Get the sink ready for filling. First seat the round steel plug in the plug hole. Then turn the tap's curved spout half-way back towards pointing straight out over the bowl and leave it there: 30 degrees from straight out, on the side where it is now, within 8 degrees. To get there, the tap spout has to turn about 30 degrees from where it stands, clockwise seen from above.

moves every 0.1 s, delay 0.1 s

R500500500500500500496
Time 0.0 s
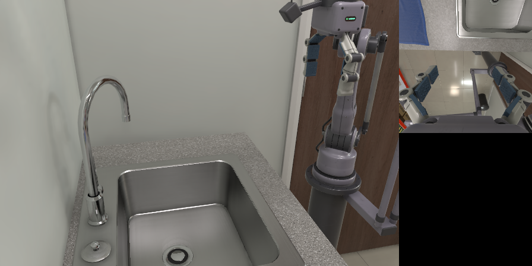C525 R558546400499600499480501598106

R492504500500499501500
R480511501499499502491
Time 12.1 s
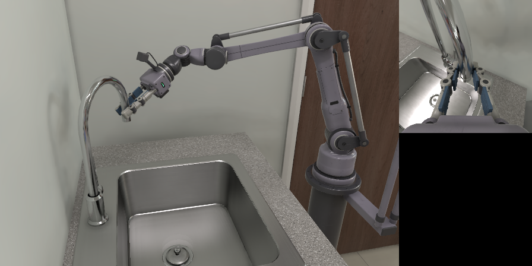C525 R449587474432550446438500578022

hold
hold
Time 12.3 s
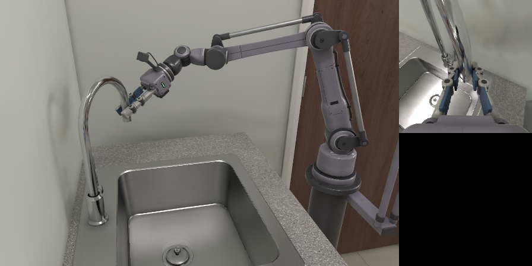C525 R449587474432550446438500578022

hold
R506500497500504500500
R513500494500508500500
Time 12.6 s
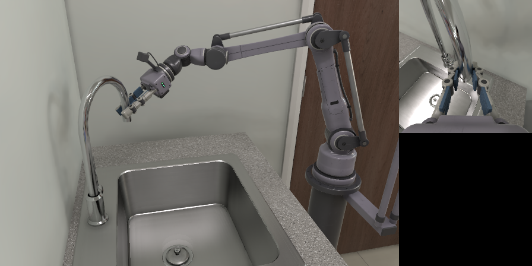C525 R451587473430550449441500581022

R520500491500513500500
R523501488500516500500
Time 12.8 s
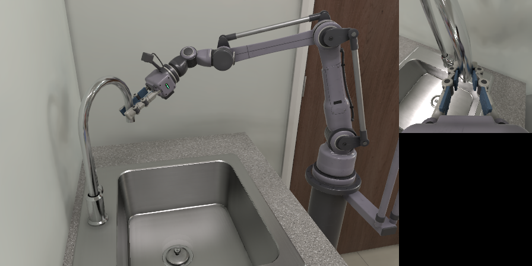C525 R454587472426550455447500585022

R525501485500517500500
R524502484500516499500
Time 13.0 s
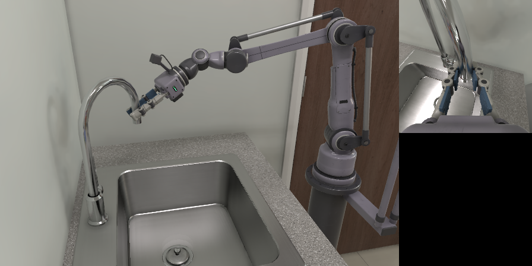C525 R460587469421550465460500592022

R522502483500515499500
R521502483500515500500
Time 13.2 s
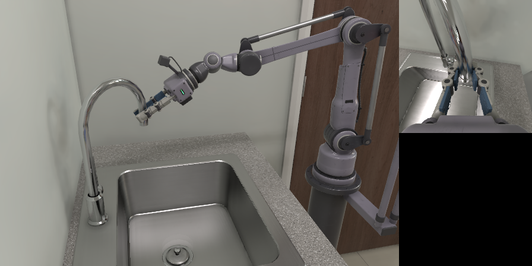C525 R464587465417550475471500596022

R517502485500512500500
R512502489500509500500
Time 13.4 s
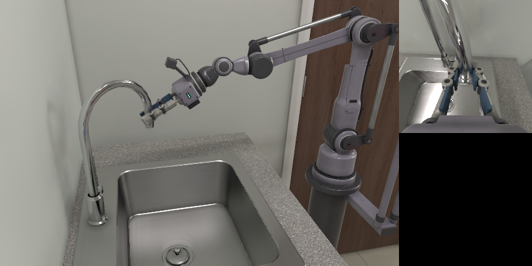C525 R468587462415550484481500598022

R507502494
R503502498500501499500
